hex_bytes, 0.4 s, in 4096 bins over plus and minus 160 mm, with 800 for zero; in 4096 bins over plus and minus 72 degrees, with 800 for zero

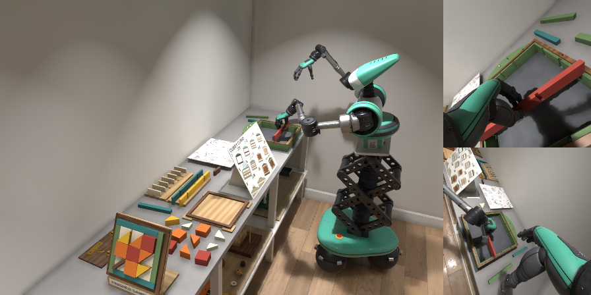R 572 681 2521, 1 100 0, -98 1 -18, 96, tips 15 -12 123, 21 106 124, 4 106 125, -13 107 122, -28 104 102. L 418 1003 2392, 2 100 -3, 89 -3 -46, 7, tips 16 -35 124, 24 -57 125, 6 -57 125, -10 -43 56, -22 -42 51. Base. Camera 1089, 0 43 90, 100 0 0

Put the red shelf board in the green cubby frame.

800800800800800800000800800800800800800800800800800800800800800800808802848801824802FFF800800800800800800800800800800800800800800800800800800
